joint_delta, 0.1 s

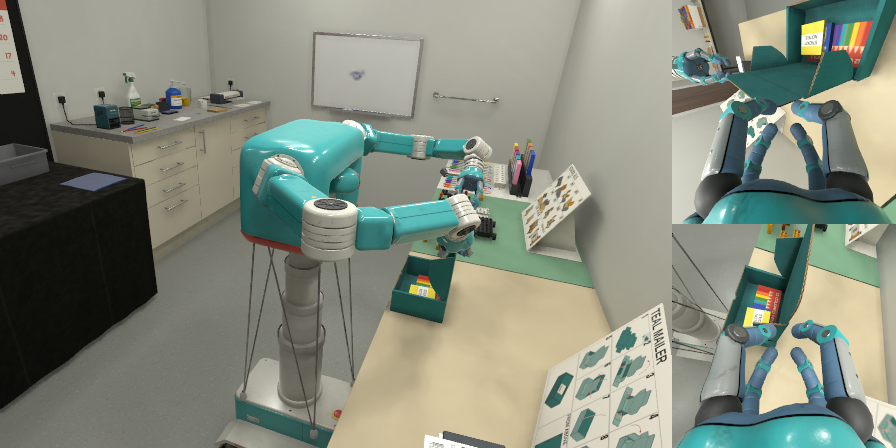R joints 76 69 -70 104 130 -52 67, 461 -143 1044, 0 75 -66, 87 -33 -38, 28, tips 0 -21 123, 20 0 123, 0 20 123, -20 0 123. L joints 59 59 -44 99 118 -65 -2, 472 137 1052, -1 -79 -62, -70 45 -56, 26, tips 0 20 123, 20 0 123, 0 -20 123, -20 0 123. Torso joints 448. Base. Camera 474 -1134 1511, -28 87 -41, 94 33 5

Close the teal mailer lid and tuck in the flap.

R501470501477547538609499t500500499i500500500m500500500r500500500 L497489503500499515506501t500500500i500500500m500500500r499500500 B500500500
